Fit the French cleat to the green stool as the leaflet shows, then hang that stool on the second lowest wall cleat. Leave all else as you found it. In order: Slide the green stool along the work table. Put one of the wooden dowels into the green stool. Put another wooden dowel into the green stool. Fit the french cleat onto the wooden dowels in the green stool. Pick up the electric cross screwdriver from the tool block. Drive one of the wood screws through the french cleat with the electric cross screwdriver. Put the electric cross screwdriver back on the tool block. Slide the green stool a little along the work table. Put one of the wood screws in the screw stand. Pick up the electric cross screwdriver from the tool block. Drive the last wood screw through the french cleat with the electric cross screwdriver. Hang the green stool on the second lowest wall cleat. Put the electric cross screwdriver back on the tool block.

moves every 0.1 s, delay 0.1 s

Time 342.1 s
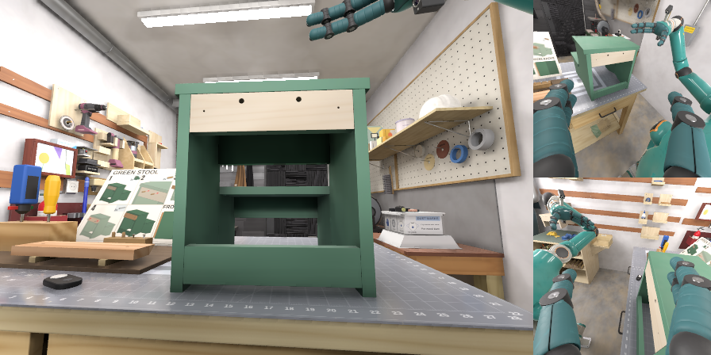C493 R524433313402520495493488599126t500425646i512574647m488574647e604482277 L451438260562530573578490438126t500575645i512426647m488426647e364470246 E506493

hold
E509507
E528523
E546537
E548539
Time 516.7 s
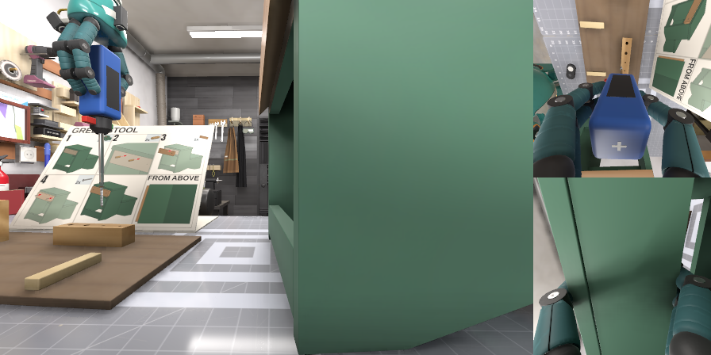C500 R542462327400500508500600500094t500442649i512548645m488558649e599490253 L436465341504600499508501600035t500524645i512472647m488472646e400424277 E525500

L499490499493494485500
L499492499494495484500
L500495498494495484500
L501497498493494485500
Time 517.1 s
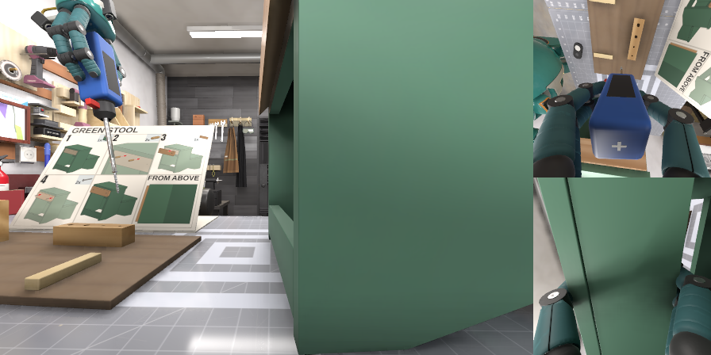C500 R542462327400500507500600500094t500442649i512548646m488558649e599490253 L436461340527596491501510600035t500524645i512472647m488472646e397427278 E525500

L502499497493494485500
L502501497493495485500t500466483
L503503497493495485500
L505504497493494485500
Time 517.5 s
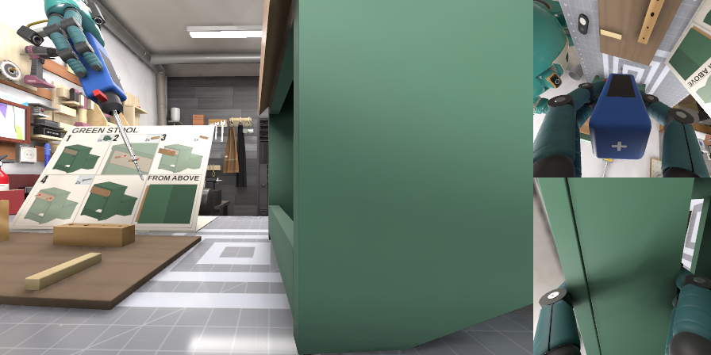C500 R542462327400500507500600500094t500442649i512548646m488558649e599490253 L437461339552584483495522597035t500524645i512472647m488472646e389436280 E525500

L506504495493494485500
L506504494493494485500
L507504493493494485500
L509503491493494485500
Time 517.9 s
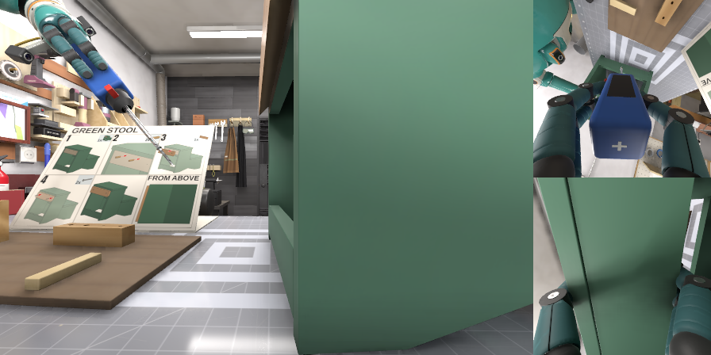C500 R542462327400500507500600500094t500442649i512548646m488558649e599490253 L440463337572567481493534594035t500524645i512472647m488472646e379449280 E525500

L509502486493494485500e478561504
L508501482493494486500e483563501
L506499477493493486500
L506497472492493485500
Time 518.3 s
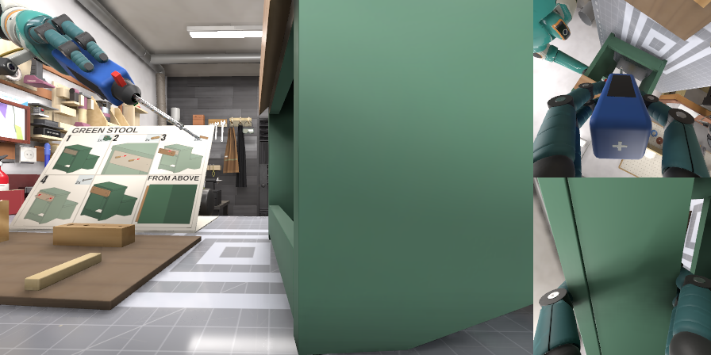C500 R542462327400500507500600500094t500442649i512548646m488558649e599490253 L443464331585550482493544589035t500525645i512472647m488472646e372470281 E525500

L503495466492492486500
L501495461492492486500
L501495457492492486500
L501495457493491487500
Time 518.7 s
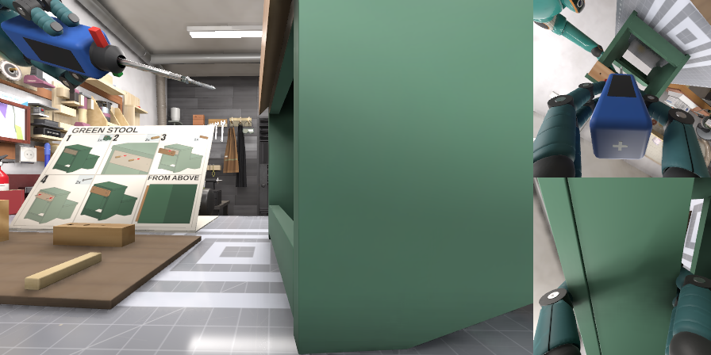C500 R542462327400500507500600500094t500442649i512548645m488558649e599490253 L444462316595528489493557582035t500525645i512473647m488472646e367494273 E525500

L503495460493491487500
L506496466493492487500
L509497477494493489500
L510498487495494492500
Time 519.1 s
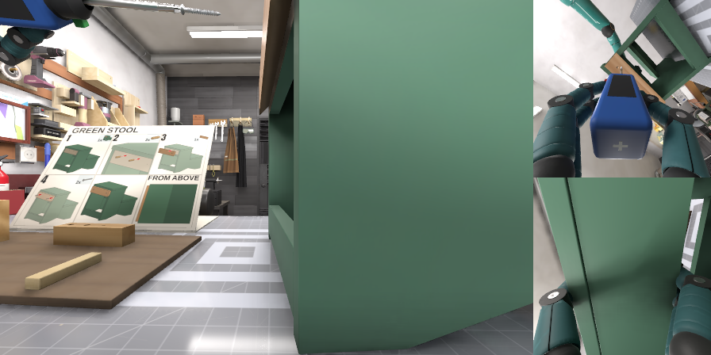C500 R542462327400500507500600500094t500442649i512548645m488558649e599490253 L447460300600507502494567574035t500525645i512473647m488473646e366514255 E525500

L508499493496496494500
L506499495498498495500
L505499497499499497500
L504500498499499499500
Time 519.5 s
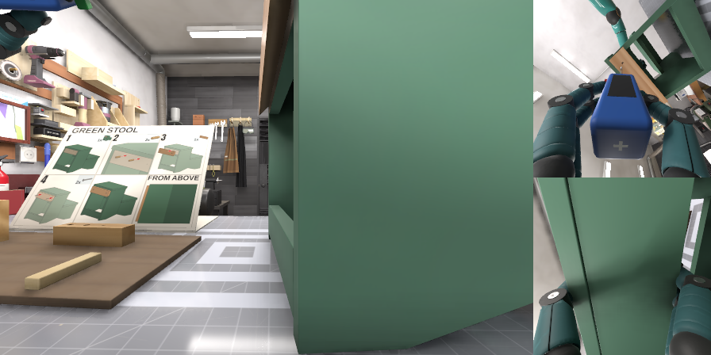C500 R542462327400500507500600500094t500442649i512548646m488558649e599490253 L449460297600500506496570571035t500525645i512473647m488473646e367517251 E525500

hold
hold
hold
hold
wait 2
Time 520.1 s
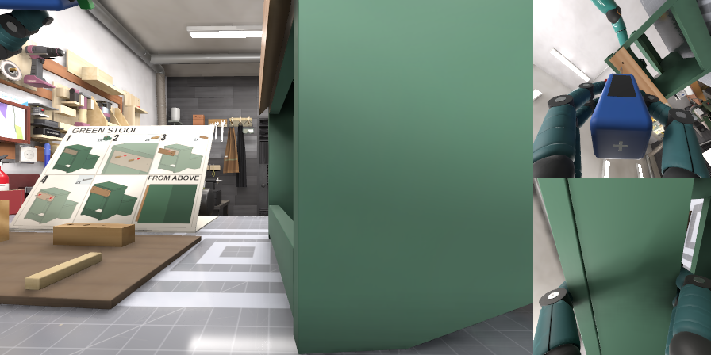C500 R542462327400500507500600500094t500442649i512548646m488558649e599490253 L449460297600499507496571570035t500525645i512473647m488473646e367518250 E525500

hold
L504500499
L507502498
L508502498
L508502499
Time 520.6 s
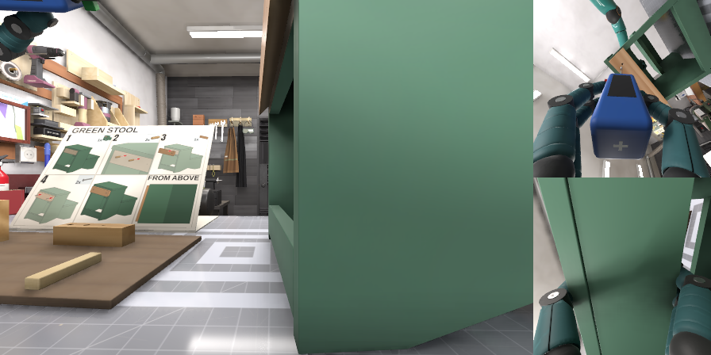C500 R542462327400500507500600500094t500442649i512548646m488558649e599490253 L451461297600499507496571571035t500525645i512473647m488473646e367518250 E525500

L508502499
L507502498
L506501499
L505500500
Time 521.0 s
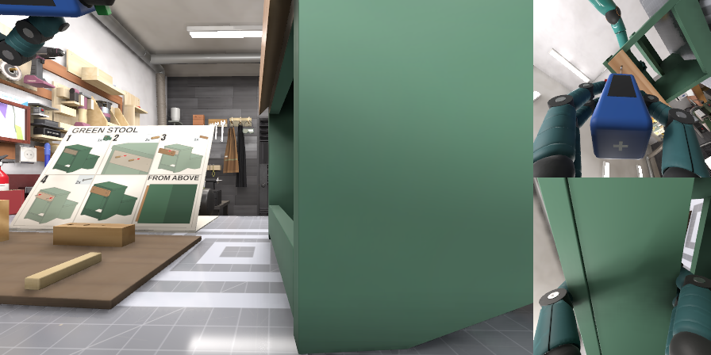C500 R542462327400500507500600500094t500442649i512548645m488558649e599490253 L454462297600499507496571570035t500525645i512473647m488473646e367518250 E525500

L505499499
L505499499
L505499500
L505499500
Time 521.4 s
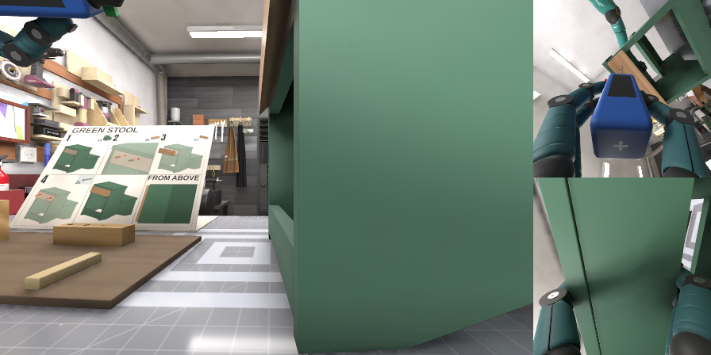C500 R542462327400500507500600500094t500442649i512548646m488558649e599490253 L456462297600499507496571570035t500525645i512473647m488473646e367517251 E525500

L505499499
L505499499
L506499500
L507499500e501502504
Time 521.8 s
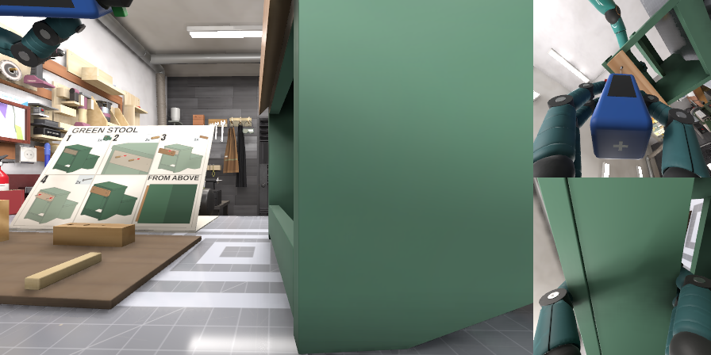C500 R542462327400500507500600500094t500442649i512548646m488558649e599490253 L457462297600499507496571570035t500525645i512473647m488473646e367517251 E525500

R504499499 L507499500
R502499499500501501500 L507499499
R501499499500502501500 L507499499
R500499499 L507499499
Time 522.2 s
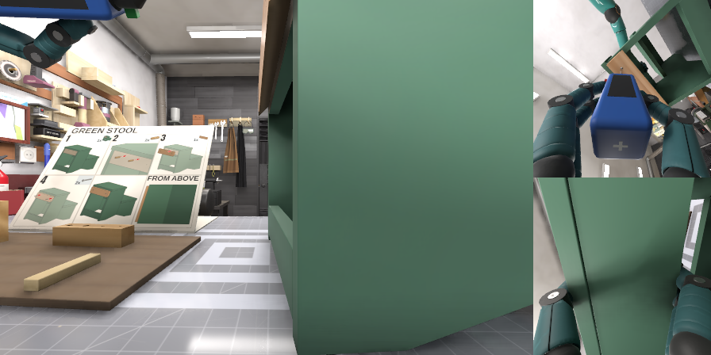C500 R542463327400500508500600500094t500442649i512548645m488558649e599490253 L460462297600500507496571570035t500525645i512473647m488473646e367517253 E525500

hold
hold
hold
hold
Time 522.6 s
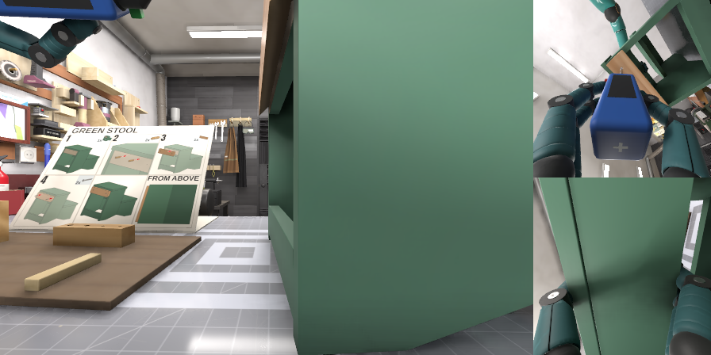C500 R542463327400500509500600500094t500442649i512548645m488558649e599491253 L461462297600499507495571570035t500525645i512473646m488473646e367516253 E525500

L504499499
L507499500
L508499500
L508500499
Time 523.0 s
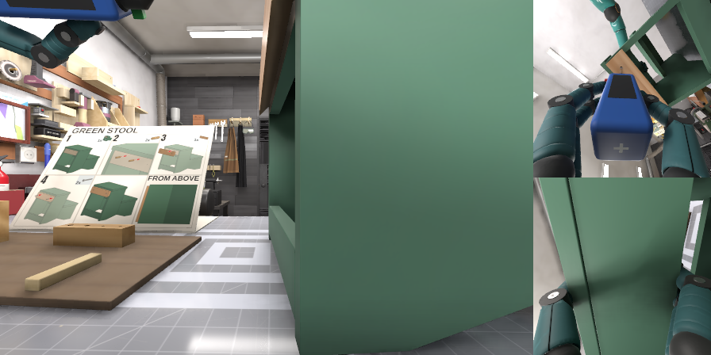C500 R543463327400500509500600500094t500442649i512548645m488558649e599491253 L461462297600499507495571570035t500525645i512473646m488473646e367516254 E525500

L508500499
L508499499
L508499499
L509500499
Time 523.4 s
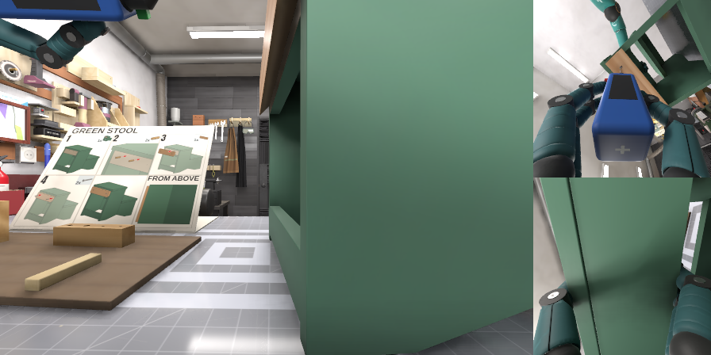C500 R543463327400500509500600500094t500442649i512548645m488558649e599491253 L462462298600499507496571570035t500526645i512473646m488473646e366515254 E525500

hold
L508500499
L509500499
hold
